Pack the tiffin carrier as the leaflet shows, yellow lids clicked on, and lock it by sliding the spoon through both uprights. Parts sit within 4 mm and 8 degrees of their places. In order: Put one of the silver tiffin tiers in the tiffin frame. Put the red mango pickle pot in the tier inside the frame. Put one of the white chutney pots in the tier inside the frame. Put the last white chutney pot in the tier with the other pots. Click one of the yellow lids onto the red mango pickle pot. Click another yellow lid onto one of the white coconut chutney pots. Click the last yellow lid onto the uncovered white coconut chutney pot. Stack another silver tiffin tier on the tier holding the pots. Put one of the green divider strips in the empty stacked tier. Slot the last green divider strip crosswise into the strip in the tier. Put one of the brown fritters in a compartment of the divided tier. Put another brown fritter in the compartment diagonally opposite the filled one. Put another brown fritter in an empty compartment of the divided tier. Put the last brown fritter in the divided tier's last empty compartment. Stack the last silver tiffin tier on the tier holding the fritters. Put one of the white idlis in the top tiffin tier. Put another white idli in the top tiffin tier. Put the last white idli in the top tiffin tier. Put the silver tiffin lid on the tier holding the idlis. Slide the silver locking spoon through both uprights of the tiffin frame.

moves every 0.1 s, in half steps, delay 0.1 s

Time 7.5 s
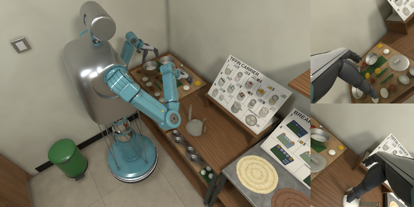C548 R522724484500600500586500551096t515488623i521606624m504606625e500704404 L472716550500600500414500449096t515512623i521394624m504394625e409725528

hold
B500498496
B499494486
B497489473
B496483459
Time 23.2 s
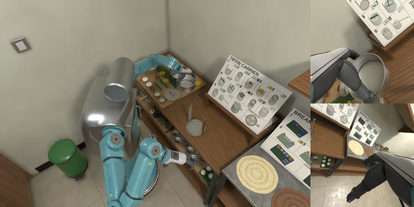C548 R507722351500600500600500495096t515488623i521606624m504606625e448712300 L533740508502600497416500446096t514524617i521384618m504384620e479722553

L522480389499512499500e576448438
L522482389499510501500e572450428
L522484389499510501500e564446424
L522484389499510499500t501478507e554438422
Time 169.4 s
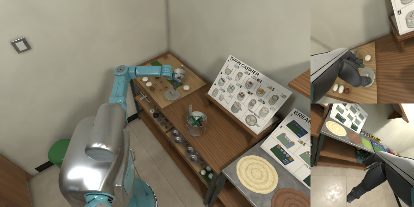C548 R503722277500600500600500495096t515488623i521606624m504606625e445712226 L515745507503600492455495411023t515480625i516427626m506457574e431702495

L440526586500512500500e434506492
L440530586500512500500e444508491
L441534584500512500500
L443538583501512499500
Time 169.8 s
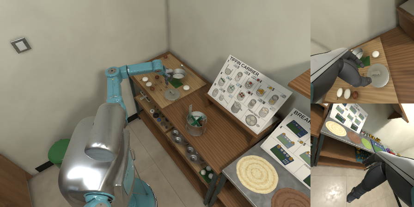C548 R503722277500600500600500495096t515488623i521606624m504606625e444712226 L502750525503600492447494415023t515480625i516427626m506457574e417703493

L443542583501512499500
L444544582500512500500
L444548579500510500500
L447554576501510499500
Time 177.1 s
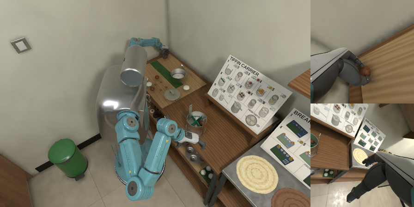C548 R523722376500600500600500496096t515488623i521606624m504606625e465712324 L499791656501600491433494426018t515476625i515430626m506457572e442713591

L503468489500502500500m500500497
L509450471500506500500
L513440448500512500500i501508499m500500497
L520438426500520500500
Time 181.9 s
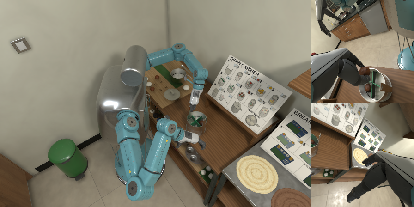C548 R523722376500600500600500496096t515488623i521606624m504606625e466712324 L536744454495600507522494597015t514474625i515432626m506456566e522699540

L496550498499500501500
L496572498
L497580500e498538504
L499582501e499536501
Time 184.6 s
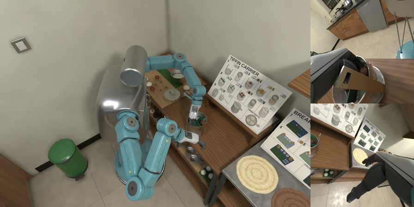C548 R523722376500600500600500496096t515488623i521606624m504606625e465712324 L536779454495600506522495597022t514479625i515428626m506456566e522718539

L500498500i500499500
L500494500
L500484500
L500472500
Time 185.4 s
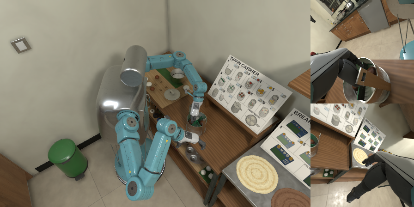C548 R523722376500600500600500496096t515488623i521606624m504606625e465712324 L540771453498600502522498598021t515478625i515427626m506457570e522715540

L529500496492500491500
L514502498496500496500m500500502
hold
hold
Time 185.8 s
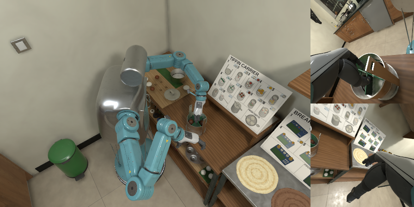C548 R523722376500600500600500496096t515488623i521606624m504606625e465712324 L545771452503600497522502597021t515478625i516428626m506457574e522715540

hold
Lt500494500i500507500
hold
Lt500494500
Lt500495499i500506499m500500499
L500504500t500499500i500501500m500500501
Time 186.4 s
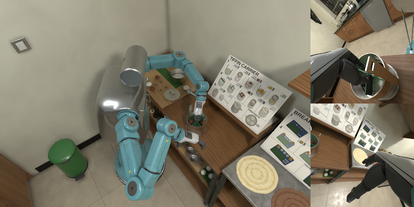C548 R523722376500600500600500496096t515488623i521606624m504606625e465712324 L545771452503600497522502597012t515473625i516434626m506457574e522715540

L500510500m500500501
L499516499500502500500t500501500
L499516499
L500512500
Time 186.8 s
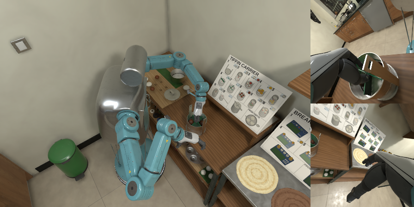C548 R523722376500600500600500496096t515488623i521606624m504606625e465712324 L545773452503600497523502597010t515471625i516436626m506457575e521717540

Li499500499
hold
hold
hold
L500500500501482501500
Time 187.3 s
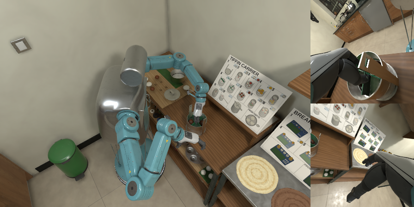C548 R523722376500600500600500496096t515488623i521606624m504606625e465712324 L545774452503600497523502597010t515471624i515436625m506456575e521717540

L501500499501466501500
L500498500500460500500
L500498500499464499500e498478515
L499500499499472501500
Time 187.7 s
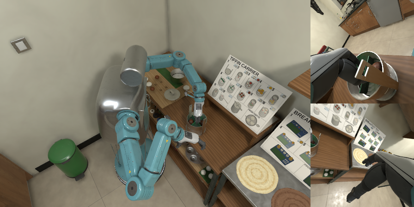C548 R523722376500600500600500496096t515488623i521606624m504606625e465712324 L545774452503600498503501600010t515471624i515436625m506456575e521715542

L500500500499482501500
L500500500500492500500
L500500500500500500500
L500500500500520500500
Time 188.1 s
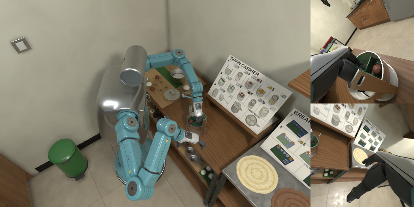C548 R523722376500600500600500496096t515488623i521606624m504606625e465712324 L545774452503600498489502599010t515471624i515436625m506456575e521713544

L501502501500542500500
L500502500500558500500
L500500500500564500500
L500498500500560500500
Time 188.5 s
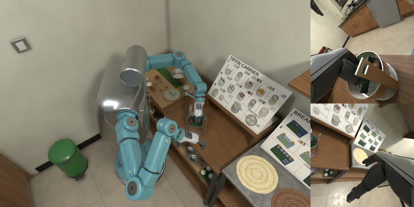C548 R523722376500600500600500496096t515488623i521606624m504606625e465712324 L545774452503600498515502599010t515471624i515436625m506456575e521716541

L500498500500550500500
L500500500500536500500
L499500499500524500500
L500500500500512500500
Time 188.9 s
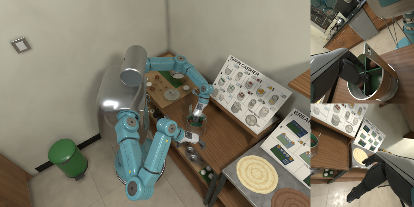C548 R523722376500600500600500496096t515488623i521606624m504606625e465712324 L545774452501600496550503587010t515471624i515436625m506456575e523719533

L500500500500502500500
L500498500500486500500e501490513
L500490500500476500500
L501474501501482499500
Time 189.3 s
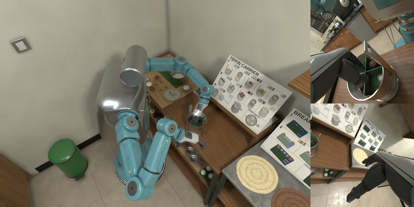C548 R523722376500600500600500496096t515488623i521606624m504606625e465712324 L545774452501600496551503586010t515471624i515436625m506456575e523719533

L500456500
L501434499500498500500
L501416499
L500410500e504450502
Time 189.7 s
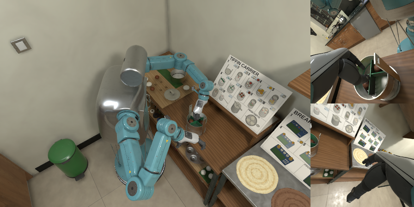C548 R523722376500600500600500496096t515488623i521606624m504606625e465712324 L545765452502600497544502590010t515471624i515436625m506456575e523714535

L500414500e503450500
L500432500
L500452500
L500476500
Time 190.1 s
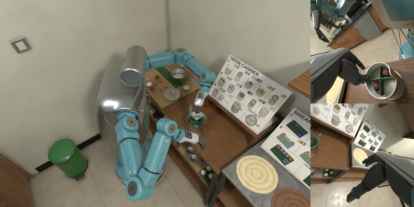C548 R523722376500600500600500496096t515488623i521606624m504606625e465712324 L545747452502600497544502590010t515471624i515436625m506456575e524704536

hold
hold
L500500500
L498500504t500503500i500496500
L489502521t500509500i500490500
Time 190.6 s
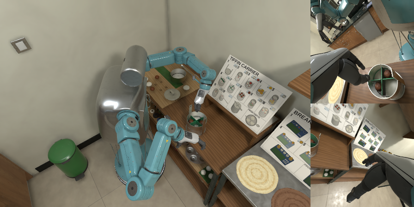C548 R523722376500600500600500496096t515488623i521606624m504606625e465712324 L545744452502600497544502590010t515471624i515436625m506456575e524703535

L478504544500498500500t500513500i500486500
L465506572500496500500
L455508588500496500500t500506500e459500595
L450510595501494501500e450498595
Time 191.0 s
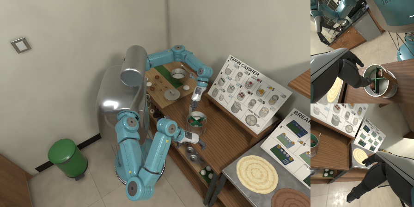C548 R523722376500600500600500496096t515488623i521606624m504606625e465712324 L541745461502600497543502590028t515483624i515423625m506456575e521704545

L450512598501494501500e439504597
L449516599501494501500e432508590
L449518599503494503500e424508586
L449520599503494503500e417506579
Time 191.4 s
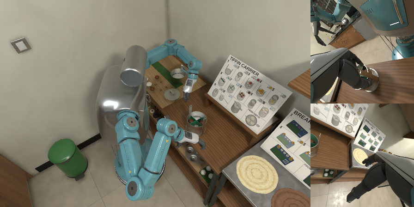C548 R523722376500600500600500496096t515488623i521606624m504606625e465712324 L530747481502600497538502592031t515485624i515421625m506456575e508705566

L449522599503492503500
L450522598501492501500
L450522598503492500500
L450524598504492502500
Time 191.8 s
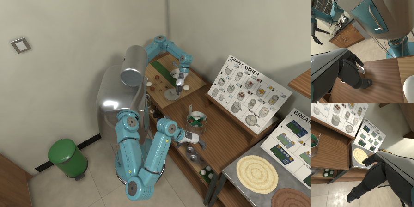C548 R523722376500600500600500496096t515488623i521606624m504606625e465712323 L519752502502600498533501594031t515485624i515421625m506456575e488706582

L449526596503492503500
L450526595501492501500
L452526596501492501500
L450528595503494503500
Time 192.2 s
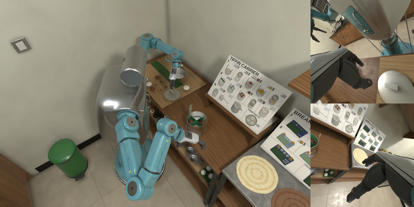C548 R523722376500600500600500496096t515488623i521606624m504606625e465712323 L509757523501600499527500596031t515485624i515421625m506456575e464705591

L450532595504494502500e405486501
L452532594504492502500e408490496
L453532595501492501500
L452534594501492501500
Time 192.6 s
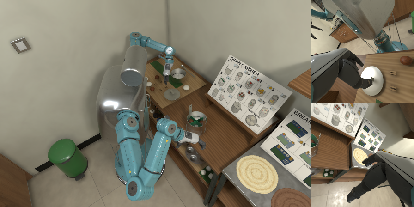C548 R523722376500600500600500496096t515488623i521606624m504606625e466712324 L498764544501600501522499598031t515485624i515421625m506456575e442702592

L452536594501494501500
L452536594504494502500
L453538592504494502500e464496489
L454538589501494501500e475502493
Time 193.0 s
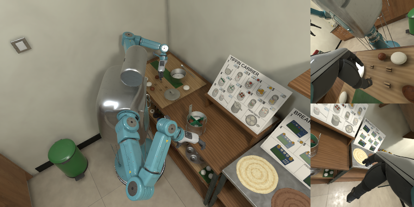C548 R523722376500600500600500496096t515488623i521606624m504606625e466712324 L488771564500600501516499599031t515485624i515421625m506456575e430699589

L457538584501496501500e482502495
L465530566503498500500
L476522545503498500500
L487512525
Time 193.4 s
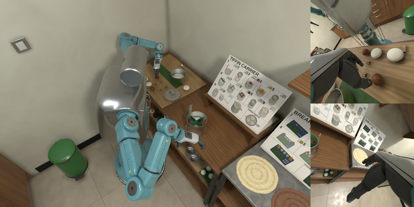C548 R523722376500600500600500496096t515488623i521606624m504606625e465712324 L479779581500600502513498599031t515485624i515421625m506456575e426699588

hold
hold
hold
hold
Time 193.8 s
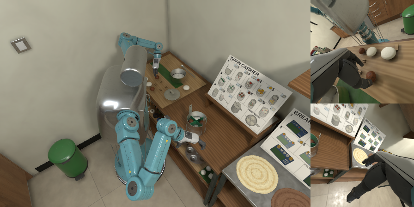C548 R523722376500600500600500496096t515488623i521606624m504606625e465712324 L477780584499600502513498599031t515485624i515421625m506456575e425699588

L504518502
L505534503
L505538503501500501500
L503534500
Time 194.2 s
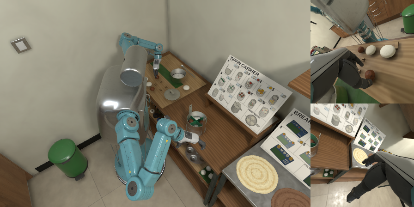C548 R523722376500600500600500496096t515488623i521606624m504606625e465712324 L478784585499600502513498599031t515485624i515421625m506456575e428700589

L500528500
L500522500
L500512500
L500504500
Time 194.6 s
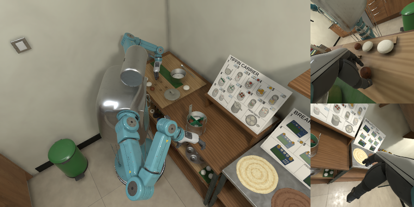C548 R523722376500600500600500496096t515488623i521606624m504606625e465712324 L478790585499600503513497599031t515485624i515421625m506456575e431701590

hold
hold
Lt500494500i500505500
Lt500488500i500511500
Lt500488500i500512500
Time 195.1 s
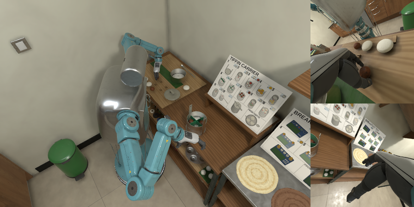C548 R523722376500600500600500496096t515488623i521606624m504606625e465712324 L478791585499600503513497599027t515482624i515424625m506456575e431701590

Lt500489500i500511500
Lt500500499i500501500m500500499
Lt500497499i501504499m500500497
L500494500
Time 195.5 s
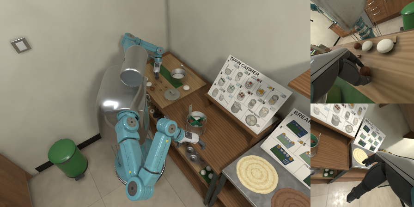C548 R523722376500600500600500496096t515488623i521606624m504606625e465712324 L478791585499600503513497599019t515477625i515429626m506457574e431701590

L500484500t501492499i501507499m500500497
L505464490500502500500m500500497
L514444477500506500500m500500497
L524432457500512500500t500494499m500500497
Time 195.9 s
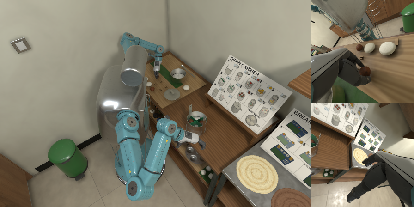C548 R523722376500600500600500496096t515488623i521606624m504606625e465712324 L479785583499600503514497599017t515476625i515430626m507456570e430700589

L535432437499520501500
L543436425499526501500m500499498
L547442418500530500500
L549448414499532499500
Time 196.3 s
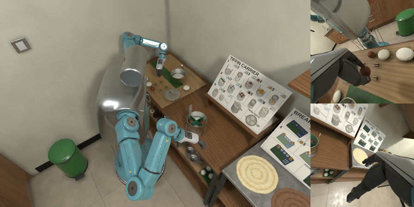C548 R523722376500600500600500496096t515488623i521606624m504606625e466712324 L487771570499600504529497596017t515475625i515431626m507456567e431699589

L549454411497534500500
L551458409499536501500
L552460411500538500500
L551464412499538499500
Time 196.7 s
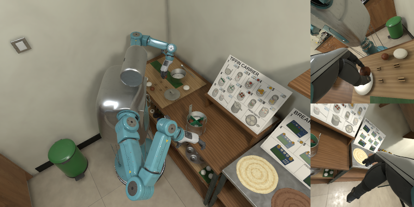C548 R523722376500600500600500496096t515488623i521606624m504606625e466712324 L497761551500600504553497585017t515475625i515431626m507455567e446702592

L548466412497538500500
L548470412499538501500e625512475
L549472414500538500500
L550474415499540499500
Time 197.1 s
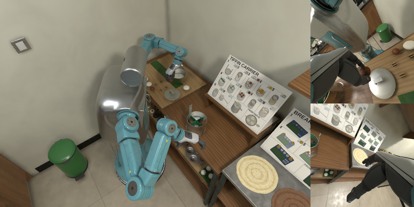C548 R523722376500600500600500496096t515488623i521606624m504606625e466712324 L508754532501600503575497566017t515475624i515431626m507455567e471706589

L549476414497540500500
L549478414500538500500
L549480411500538500500e605492417
L551482409499538499500e596488409
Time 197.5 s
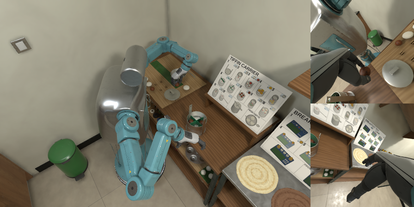C548 R523722376500600500600500496096t515488623i521606624m504606625e465712324 L518749513501600503591498542016t515475624i515431626m507455567e497706577

L552482408499538499500e588488398
L552484405500538500500e579488387
L553486403499538499500e566472382
L553488403499536499500e553458378
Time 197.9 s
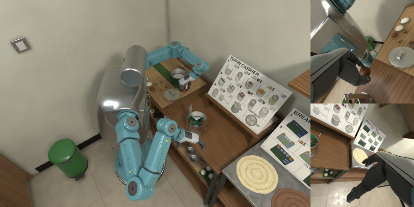C548 R523722376500600500600500496096t515488623i521606624m504606625e466712324 L529745493501600502599498515016t515475624i515432626m507455567e516704555

L555490403499532499500e540456371
L555492406500530497500e526460367
L554494407500528497500e514476365
L547496418499522499500e505492373
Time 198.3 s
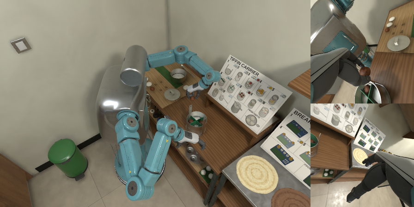C548 R523722376500600500600500496096t515488623i521606624m504606625e465712324 L541743473502600501600498491016t515475624i515432626m507455567e525695527

L536500438499516499500e494500403
L522500464500510497500e492496437
L509500486e496498474
hold
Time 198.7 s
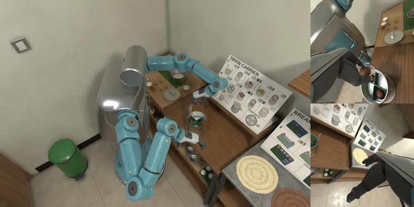C548 R523722376500600500600500496096t515488623i521606624m504606625e466712324 L547743461502600501598498480016t515475624i515432626m507455567e525694505

L503502500499500499500
hold
L500500500
L499512501
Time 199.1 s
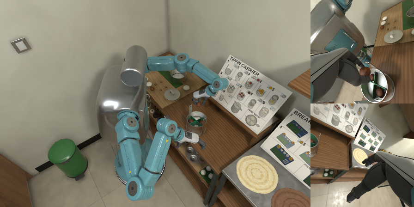C548 R523722376500600500600500496096t515488623i521606624m504606625e466712324 L548743461503600500598497480016t515475624i515432626m507455567e525694504

L500536503
L500562503
L500578503
L500584503e500540503
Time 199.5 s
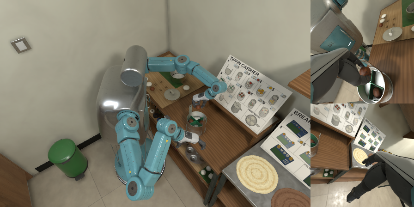C548 R523722376500600500600500496096t515488623i521606624m504606625e466712324 L547752461503600500598497480016t515475624i515432626m507455567e525698505

L501584501e499538496
L500574500e499540493
L500558500e498540494
L500540500e496532496
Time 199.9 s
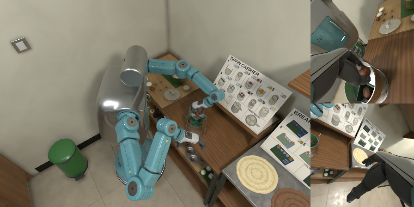C548 R523722376500600500600500496096t515488623i521606624m504606625e466712324 L548769462503600500598498480016t515475624i515432626m507455567e525707504

L500528500
L500524497
L500520497
L500518497
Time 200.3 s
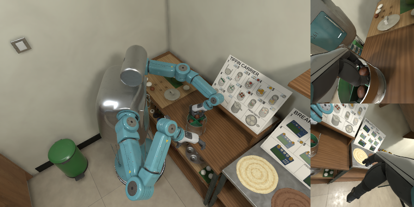C548 R523722376500600500600500496096t515488623i521606624m504606625e465712324 L547775461503600500598498480016t515475624i515432626m507455567e525713503

L499518496
L499514496
hold
L500502500
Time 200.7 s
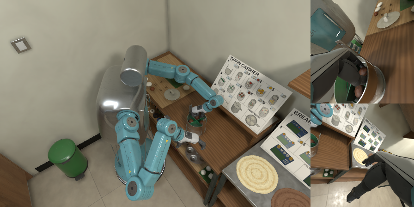C548 R523722376500600500600500496096t515488623i521606624m504606625e465712324 L547778461503600500598497480016t515475624i515432626m507455567e524715502

hold
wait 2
L500498500t500498499i500503499
Lt501500500i500501500
Lt500501500i500499500
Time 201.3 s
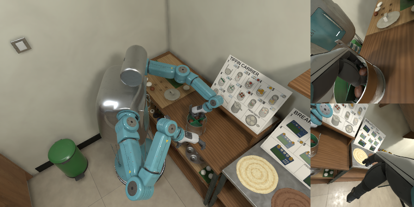C548 R523722376500600500600500496096t515488623i521606624m504606625e465712324 L547778461503600500598497480017t515475624i515432625m507455567e524715502

Lt500501500i500498500
L500498500t500501500i500498500
L500492500
L500486500
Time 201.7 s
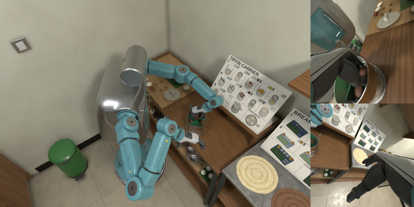C548 R523722376500600500600500496096t515488623i521606624m504606625e465712324 L547778461503600500598497480020t516477624i515429626m507455567e524715502

L500478500m500500502
L500472500m500501504
L500466500m500501505
L500470500m500501505
